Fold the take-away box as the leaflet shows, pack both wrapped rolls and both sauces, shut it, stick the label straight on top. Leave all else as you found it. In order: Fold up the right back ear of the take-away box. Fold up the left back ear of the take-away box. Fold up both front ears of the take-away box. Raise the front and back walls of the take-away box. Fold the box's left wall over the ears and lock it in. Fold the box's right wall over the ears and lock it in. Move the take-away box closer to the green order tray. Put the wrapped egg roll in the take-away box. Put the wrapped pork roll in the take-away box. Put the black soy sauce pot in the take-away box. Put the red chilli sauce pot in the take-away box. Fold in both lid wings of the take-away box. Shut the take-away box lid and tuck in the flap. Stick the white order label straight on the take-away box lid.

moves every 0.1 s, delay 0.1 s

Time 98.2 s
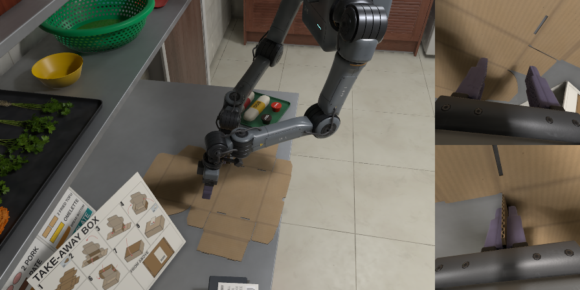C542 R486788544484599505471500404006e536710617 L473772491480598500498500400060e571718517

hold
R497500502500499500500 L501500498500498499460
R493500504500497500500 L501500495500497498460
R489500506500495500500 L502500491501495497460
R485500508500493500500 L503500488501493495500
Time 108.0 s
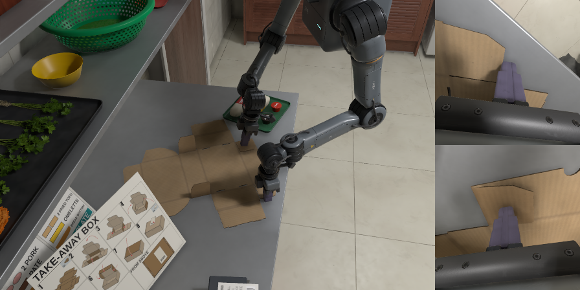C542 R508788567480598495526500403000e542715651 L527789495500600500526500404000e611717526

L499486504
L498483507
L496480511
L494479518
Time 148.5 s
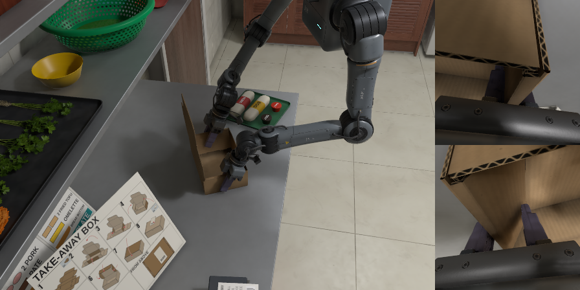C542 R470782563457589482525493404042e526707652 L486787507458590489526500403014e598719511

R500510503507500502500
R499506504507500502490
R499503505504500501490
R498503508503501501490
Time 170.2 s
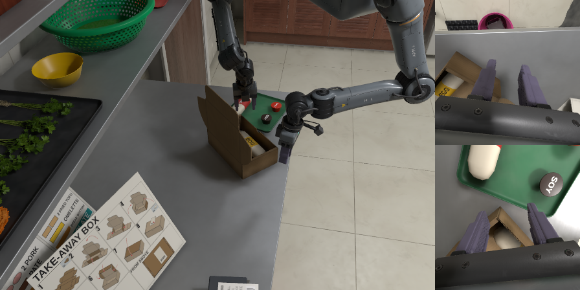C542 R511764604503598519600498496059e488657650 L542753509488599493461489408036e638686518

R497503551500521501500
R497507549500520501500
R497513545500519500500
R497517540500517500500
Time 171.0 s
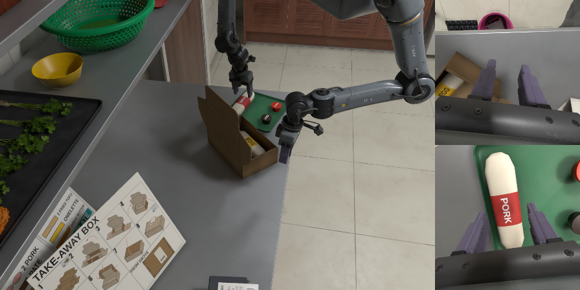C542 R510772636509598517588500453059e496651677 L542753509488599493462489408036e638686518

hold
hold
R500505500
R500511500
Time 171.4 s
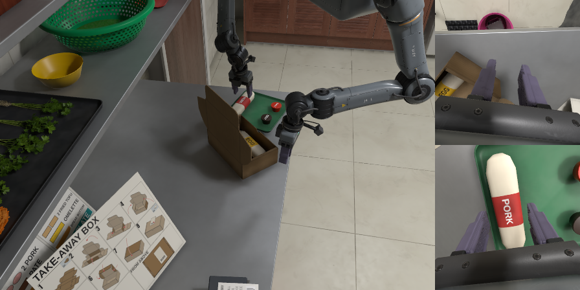C542 R510773636509598517588500453059e496651677 L542753509488599493461489408036e638686518

R500517500
R500522500
R500524500
R500523500
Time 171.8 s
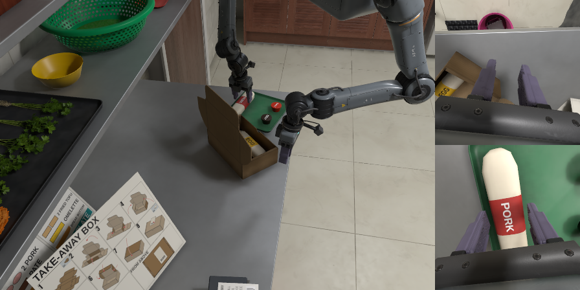C542 R510782636509598517588500453059e497656673 L542753509488599493461489408036e638686518

R500517500
R500511500
R500505500
R500502500
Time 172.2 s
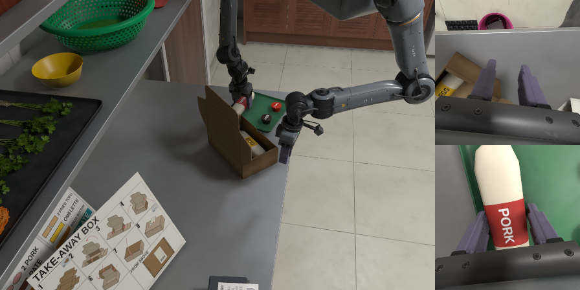C542 R510788636509598517588500453059e498659670 L542753509488599493461489408036e638686518

hold
R500500500500501500497
hold
R500500500500500500500
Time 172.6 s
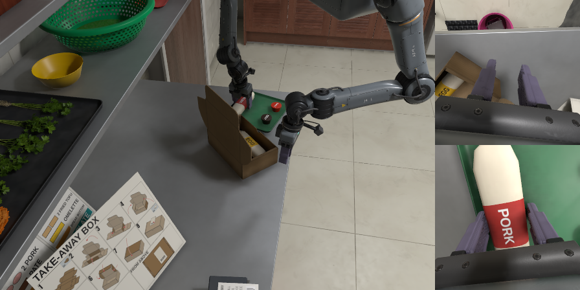C542 R510788636509598517588500452059e498659670 L542753509488599493461489408036e638686518

R500500500
R500500500500500500497
hold
R500500500500500500497
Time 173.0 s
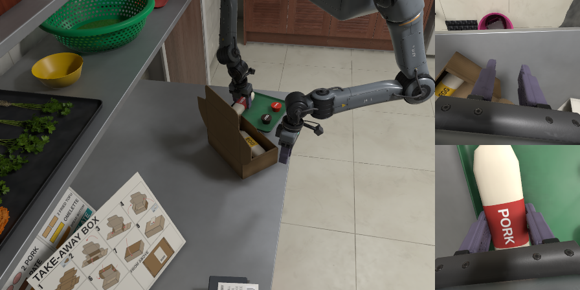C542 R510788636509598517588500452053e498659670 L542753509488599493461489408036e638686518

hold
R500500500500500500497
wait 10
R500494500
R500487500
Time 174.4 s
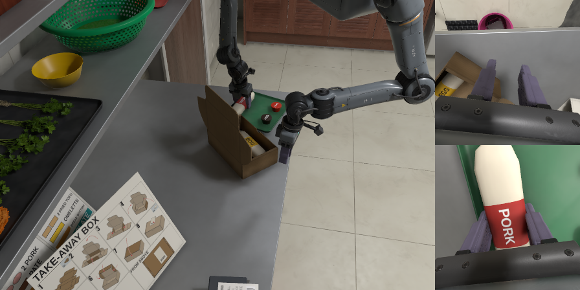C542 R510787636509598517588500452051e498659671 L542753509488599493461489408036e638686518

R499475499500499500500
R499465495500498500500e491481510
R498462486500495501500
R498465475500491501500
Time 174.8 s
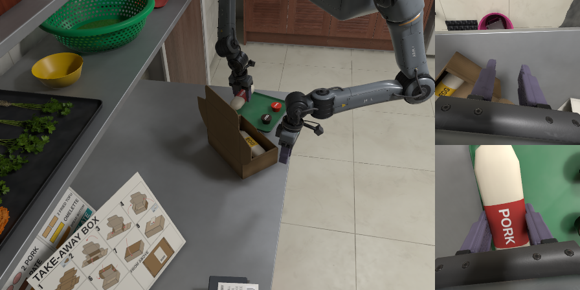C542 R509773633508598517590500456051e495652675 L542753509488599493461489408036e638686518

R498471464500486501500
R497479455500483501500
R497488451500482502500
R497494449500481502500e489510450
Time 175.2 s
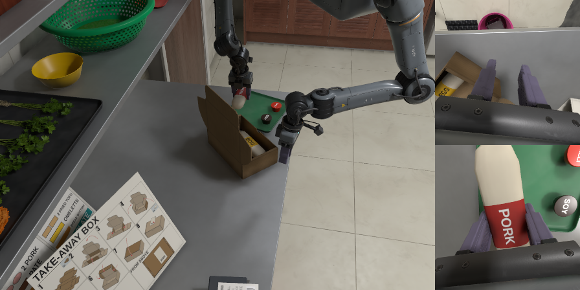C542 R507764614501598518598502479051e490654662 L542753509488599493462489408036e638686518

R497498448500480502500
R497500447500479502500
R498500448500480502500
R498500447500480502500
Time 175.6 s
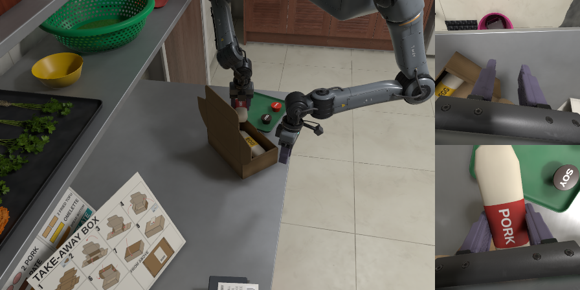C542 R505764591493598517599505510051e487658639 L542753509488599493461489408036e638686517

R497500447500480503500
R497500447499480503500e506499451
R497500449499481502500e507496454
R497500453500482502500
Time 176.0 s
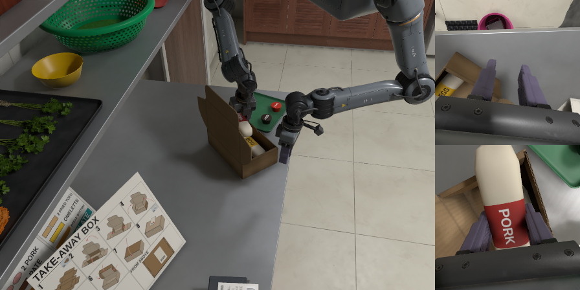C542 R503764568485598513591509540051e489658618 L542753509488599493461489408036e638686517

R499500465500486501500
R499499478500492501500
R499499490500496501500
R500499497499499500500
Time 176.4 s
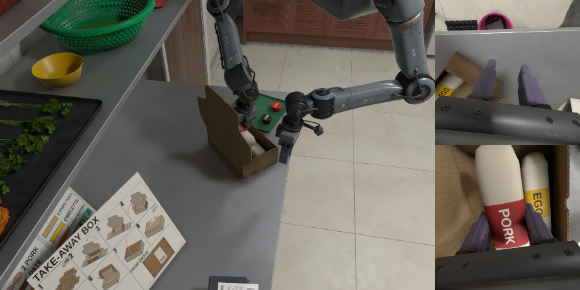C542 R502764557481598511584510553051e492657608 L542753509488599493461489408036e638686518

hold
hold
R499506499
R498514498
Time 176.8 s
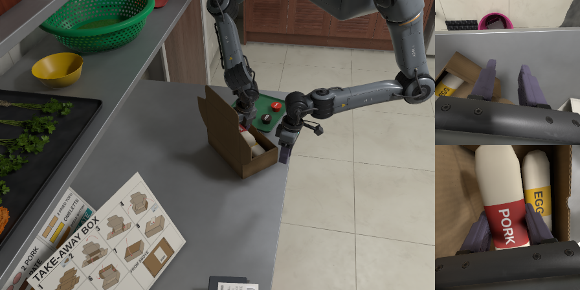C542 R502765557481598510584510553051e492658608 L542753509488599493461489408036e638686518

R497523498
R496530497
R497532497
R498529498500499500500
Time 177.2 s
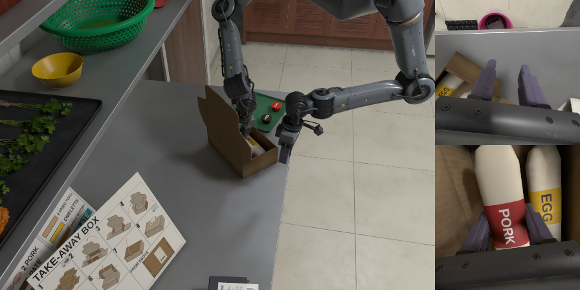C542 R500777556482598511585510552051e498663605 L542753509488599493461489408036e638686518

R498524499501499499500
R499520500
R499514499
R501509500
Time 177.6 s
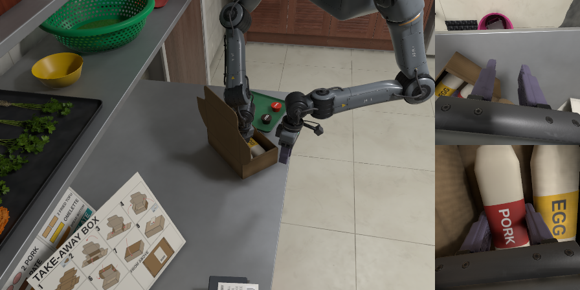C542 R500787556483598512584508553051e504667601 L542753509488599493461489408036e638686518

R502504501
R505501503
R507501505501500499500
R507502505501500498506
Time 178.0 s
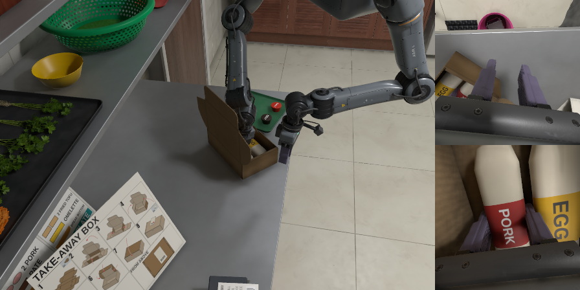C542 R502788557483598512584508553051e505667602 L542753509488599493461489408036e638686518

R504501503
hold
hold
hold
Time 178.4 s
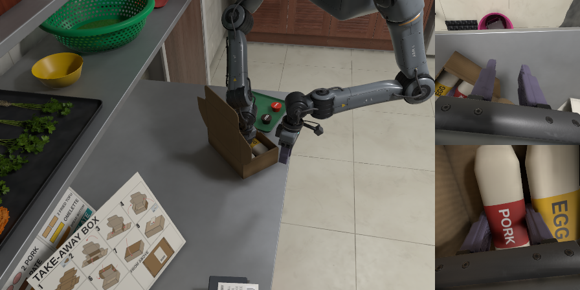C542 R503788557484598512584507553057e505668602 L542753509488599493461489408036e638686518

hold
hold
hold
hold
R500492500e494494499
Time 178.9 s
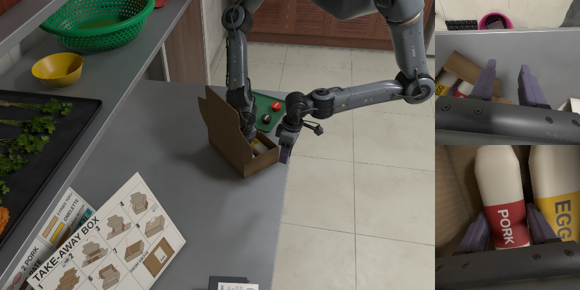C542 R503788557484598512584507553057e505668602 L542753509488599493461489408036e638686518

R500483500500500500505e487490503
R500471501e480488509
R502461502499501501500e477485513
R501460501498504502500
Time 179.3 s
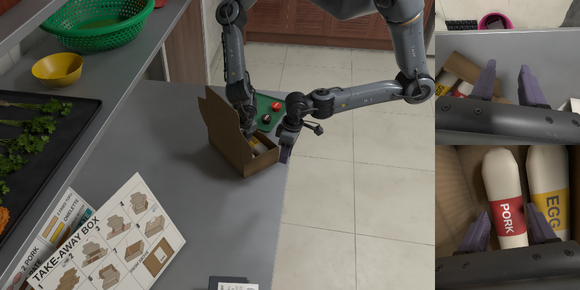C542 R503776558484598511585508553062e497662606 L542753509488599493461489408036e638686518

R501466501496508502497
R499478501494515501500
R496489499492522500500
R495496498490527500497
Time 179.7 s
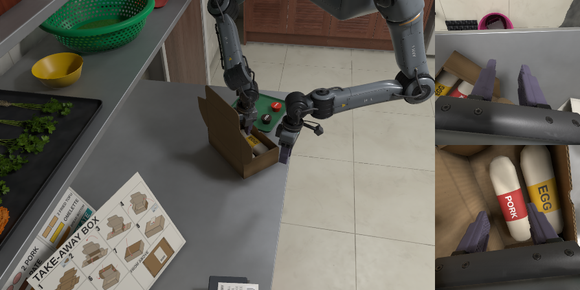C542 R503765558483598506594514532059e492660614 L542753509488599493461489408036e638686518

R494499497489530500500
R493501497488532500497e499507522
R492501497488532500500e500506522
R493501497488532500497
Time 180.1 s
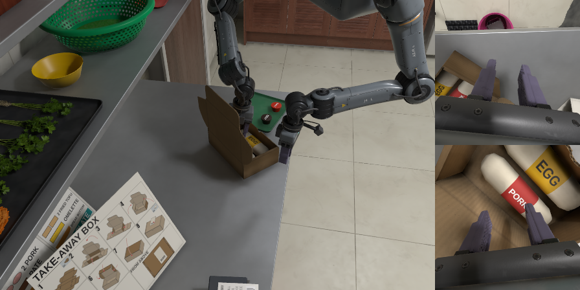C542 R500765557483599497597516482052e492663624 L542753509488599493461489408036e638686518

R493501497488532500500
R492501497488531500497
R492500497488530500500
R492500498489528500497e505507518
